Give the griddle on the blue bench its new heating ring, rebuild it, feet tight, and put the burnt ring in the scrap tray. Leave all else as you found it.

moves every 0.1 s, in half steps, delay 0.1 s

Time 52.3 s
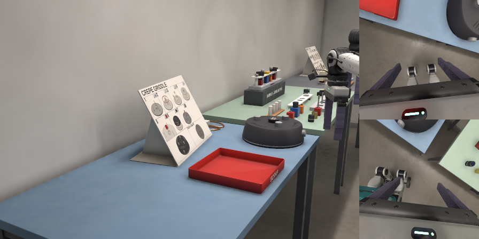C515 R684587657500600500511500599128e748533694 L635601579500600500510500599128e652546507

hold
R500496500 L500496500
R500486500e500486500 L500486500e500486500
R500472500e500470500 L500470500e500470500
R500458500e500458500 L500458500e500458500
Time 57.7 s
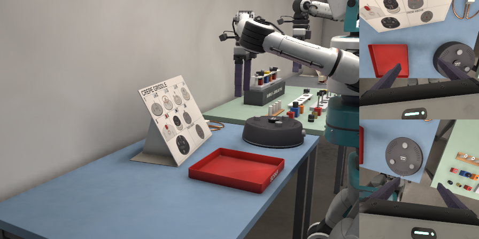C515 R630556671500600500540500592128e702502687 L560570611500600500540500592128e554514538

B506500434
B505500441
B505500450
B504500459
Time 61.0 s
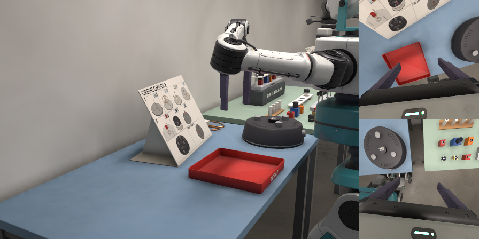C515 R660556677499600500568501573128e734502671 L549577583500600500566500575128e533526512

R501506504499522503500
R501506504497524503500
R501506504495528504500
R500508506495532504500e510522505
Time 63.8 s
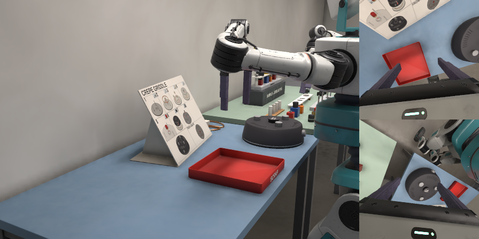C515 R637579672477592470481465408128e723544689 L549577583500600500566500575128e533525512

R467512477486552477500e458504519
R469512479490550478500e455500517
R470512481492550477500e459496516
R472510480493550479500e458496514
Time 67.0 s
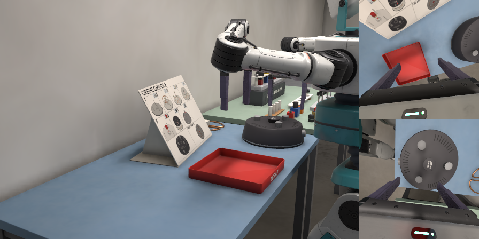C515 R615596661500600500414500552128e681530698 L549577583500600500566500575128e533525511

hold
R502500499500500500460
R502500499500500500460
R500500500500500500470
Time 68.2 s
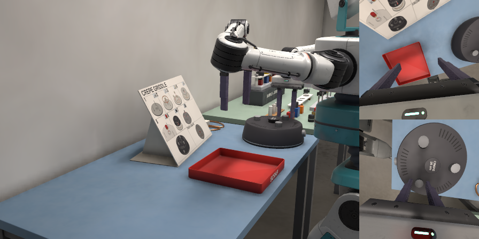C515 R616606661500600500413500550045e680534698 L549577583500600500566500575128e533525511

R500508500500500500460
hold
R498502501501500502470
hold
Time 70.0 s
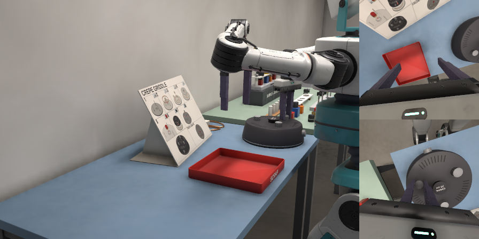C515 R616608661500600500426500433029e680535698 L549577583500600500566500575128e533525512

R498500501500380500500e497498499
R498500501500380500500
R498500501500380500500
R498500501500380500500
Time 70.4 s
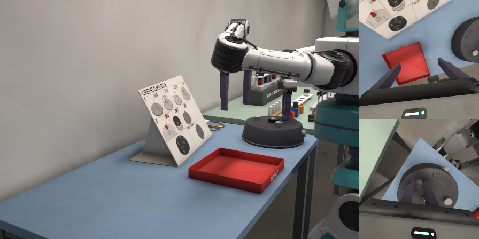C515 R616608661500600500506500400029e681535698 L549577583500600500566500575128e533525512

R498500501500380500500e500494500
R498500501500380500500
R498502501500380500500
R498500501500382500500
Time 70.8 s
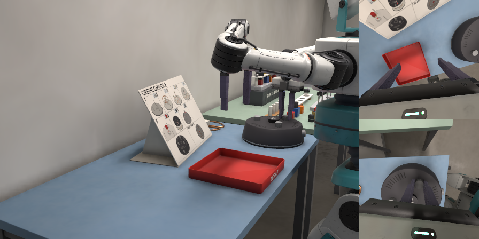C515 R616608661500600500582500443029e681535698 L549577583500600500566500575128e533525512

R498500501500382500500e500496500
R498500501500380500500
R498500501500380500500
R500502500500380500500
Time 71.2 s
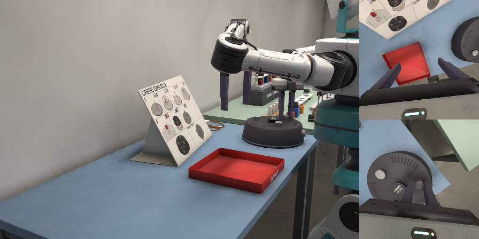C515 R616608661500600500596500528029e681535698 L549577583500600500566500575128e533526512

R500502500500380500500e500496500
R500500500500380500500
R500500500500380500500
R500500500500388500510
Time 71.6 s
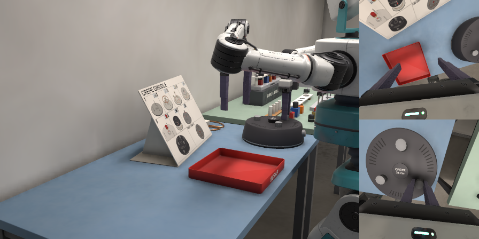C515 R616608661500600500537500593029e681535698 L549577583500600500566500575128e533526512

R500500500500430500509
hold
hold
R500502500500500500500
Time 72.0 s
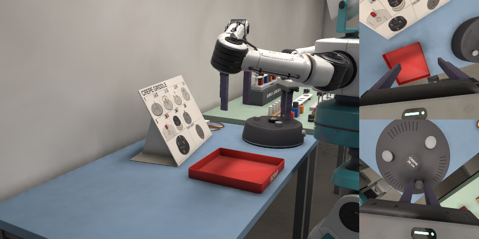C515 R616608661500600500485500599039e680536698 L549577583500600500566500575128e533526512

hold
R500500500
hold
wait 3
R500500500500550500500
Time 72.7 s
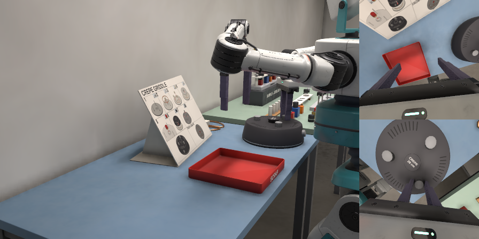C515 R616608661500600500485500599038e680536698 L549577583500600500566500575128e533526512

R500500500500600500500
R500500500500618500500
R500500500500620500500e497496499
R500500500500620500500
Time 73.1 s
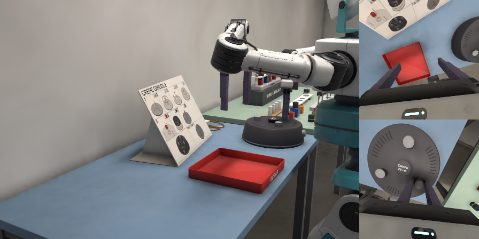C515 R616608661500600500542500591038e680536698 L549577583500600500566500575128e533526512

R500500500500620500500
R500502500500620500500
R500500500500618500500e497496499
R500500500500618500500
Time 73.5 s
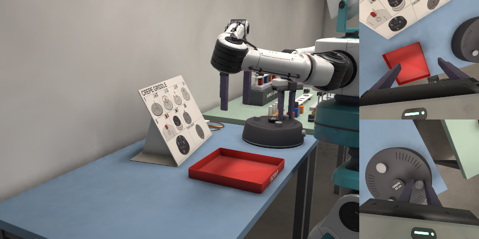C515 R616608661500600500597500523038e680536698 L549577583500600500566500575128e533526512

R500500500500620500500
R500500500500620500500e500498500
R500500500501620502500
R500500500501620502500
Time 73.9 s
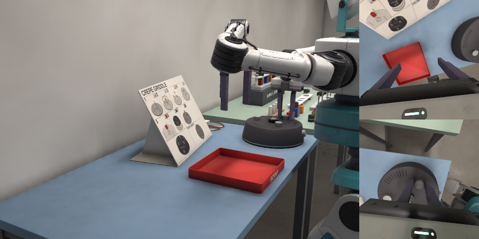C515 R616608661500600500579500439038e680536698 L549577583500600500566500575128e533525512

R500500500500618500500e497496499
R500500500500618500500
R500500500500620500500
R500500500500620500500
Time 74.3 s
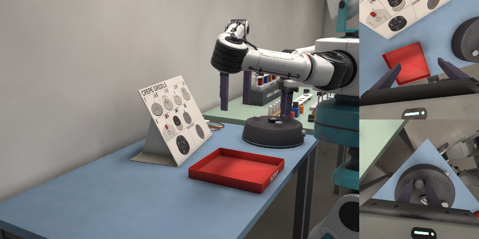C515 R615608661500600500502500400038e680535698 L549577583500600500566500575128e533526512

R500500500500620500500e500494500
R500500500500620500500
R500500500500618500500
R500500500500618500500
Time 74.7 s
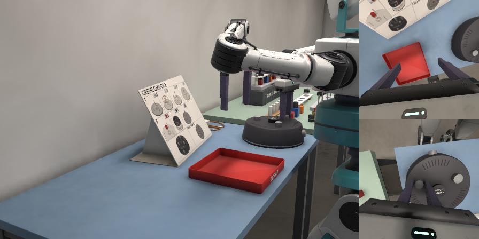C515 R615608661500600500422500437038e680535698 L549577583500600500566500575128e533526512

R500500500500620500500e497496499
R500500500500620500500
R500498500500610500462
R500500500500568500500
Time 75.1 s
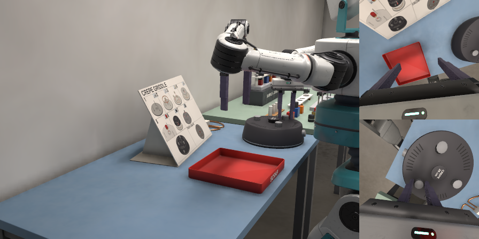C515 R615608661500600500402500521038e681535698 L549577583500600500566500575128e533526512

hold
hold
R498500501500500500500
hold
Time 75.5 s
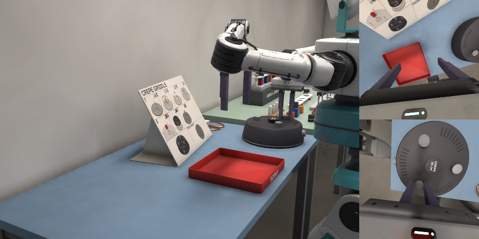C515 R616608661500600500413500549029e681535698 L549577583500600500566500575128e533526512

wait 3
R498500501500450500500
R498500501500400500500e503496501
R498500501500380500500
R498500501500380500500
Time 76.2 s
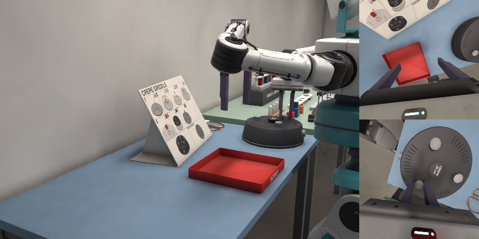C515 R616608661500600500401500516029e680535698 L549577583500600500566500575128e533526512

R498500501500380500500
R498500501500380500500e503498501
R498500501500380500500
R498500501500378500500
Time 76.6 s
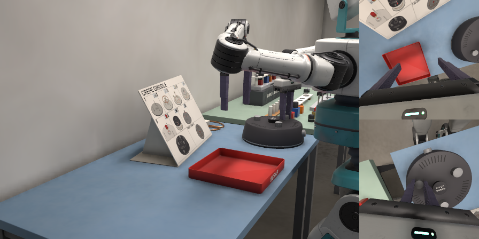C515 R616608661500600500426500433029e680535698 L549577583500600500566500575128e533526512

R498500501500378500500
R498500501500380500500e500496500
R498500501500380500500
R498500501500380500500
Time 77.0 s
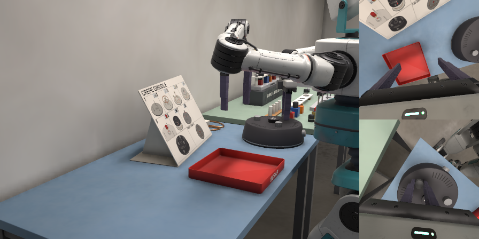C515 R616608661500600500507500400029e680535698 L549577583500600500566500575128e533526512

R498500501500380500500
R498500501500380500500e503498501
R498500501500380500500
R498500501500378500500
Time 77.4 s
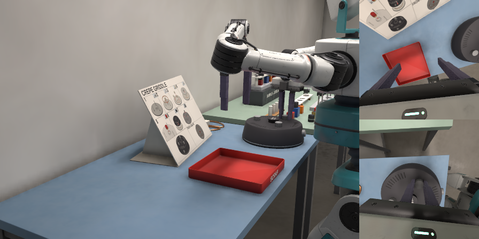C515 R616608661500600500582500443029e681536698 L549577583500600500566500575128e533526512

R498500501500378500500
R498500501500380500500e503498501
R498500501500380500500
R498500501500380500500
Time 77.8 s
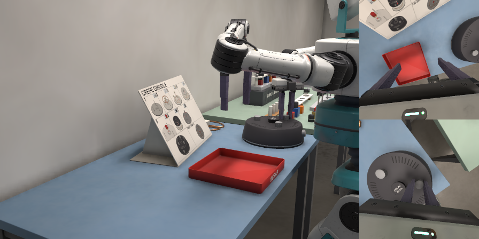C515 R616608661500600500596500529029e681536698 L549577583500600500566500575128e533526512

R498500501500380500500
R498500501500380500500e500494500
R498500501500380500500
R500500500500390500510
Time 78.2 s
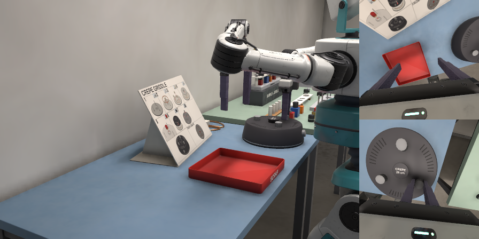C515 R616608661500600500536500593029e681536698 L549577583500600500566500575128e533526512

R500500500500432500509
R498500501500474500500
hold
R500500500
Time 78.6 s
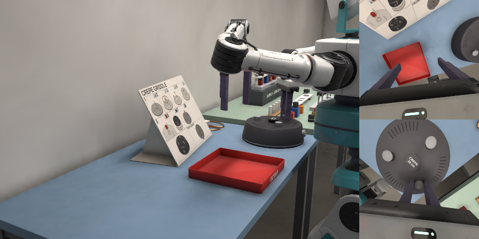C515 R615608661500600500483500599039e681536698 L549577583500600500566500576128e533526512

R502500499
hold
hold
hold
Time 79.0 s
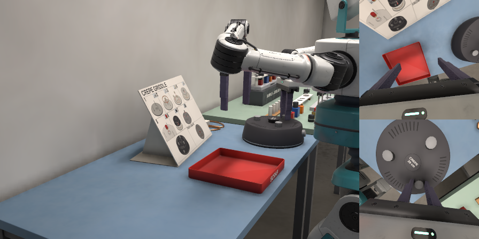C515 R615608661500600500483500599038e681536698 L549577583500600500566500575128e533526512

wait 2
R500500500500550500500
R500500500500600500500
R500500500500618500500e500498500
R500500500500620500500
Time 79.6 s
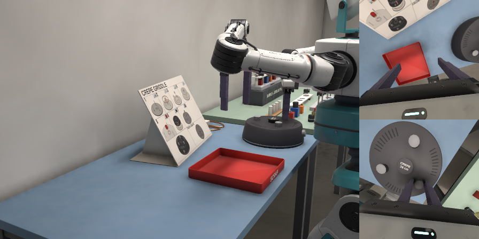C515 R616608661500600500530500595038e681536698 L549577583500600500566500575128e533526512

R500500500500620500500
R500500500500620500500e500498500
R500500500500620500500
R500500500500618500500
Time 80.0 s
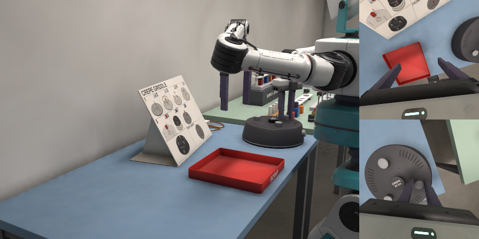C515 R616608661500600500594500535038e680536698 L549577583500600500566500575128e533526512

R500500500500618500500e497496499
R500500500500620500500
R500500500500620500500
R500500500500620500500e500498500
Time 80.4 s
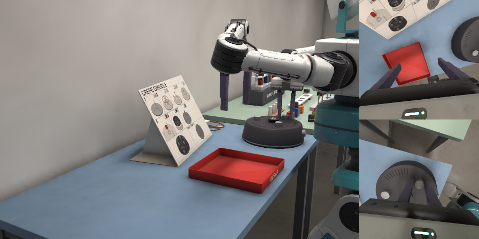C515 R615608661500600500586500449038e680536698 L549577583500600500566500576128e533526512

R500500500501620502500
R500500500501620502500
R500500500500618500500e497496499
R500500500500618500500
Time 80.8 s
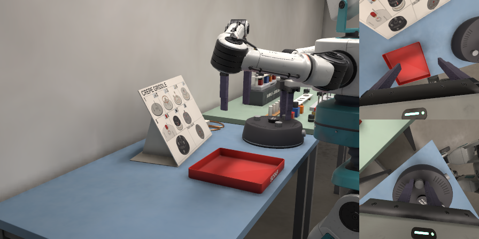C515 R616608661500600500513500401038e681536698 L549577583500600500566500575128e533526512

R500500500500620500500
R500500500500620500500
R500500500500620500500e497494499
R500500500500610500462
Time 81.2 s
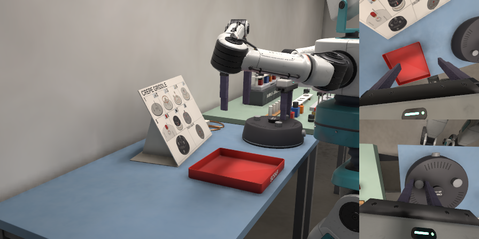C515 R615608661500600500431500428038e680536698 L549577583500600500566500575128e533526512

R500500500500568500500
hold
R500500500
R500500500500492500500
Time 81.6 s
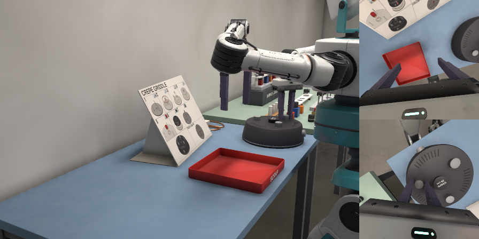C515 R616608661500600500408500462029e681535698 L549577583500600500566500575128e533526512

R500500500500450500500
R500500500500404500500
R500500500500384500500e500498500
R500500500500380500500
